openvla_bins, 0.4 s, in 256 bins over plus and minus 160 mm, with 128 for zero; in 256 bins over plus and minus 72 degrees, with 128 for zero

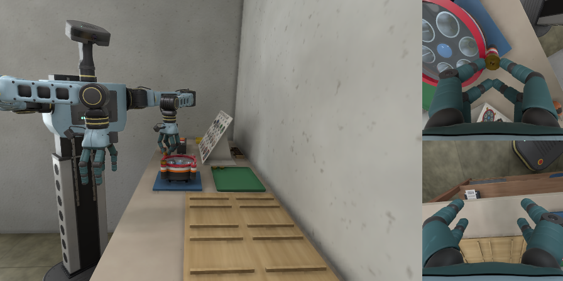R -320 94 673, -4 98 22, -1 -22 98, 87, tips 19 -52 131, 19 52 131, -19 52 131, -19 -52 131. L -196 47 1080, -5 97 22, -82 -17 54, 18, tips 19 17 130, 19 -18 131, -19 -6 127, -19 6 127. Base. Camera 422, 5 -97 -23

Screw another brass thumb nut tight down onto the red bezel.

128 128 128 128 128 128 200 128 128 128 128 128 128 128 128 128 128 128 128 132 130 119 125 191 143 8 128 132 130 128 120 132 128 125 129 128 131 129 128 128 128
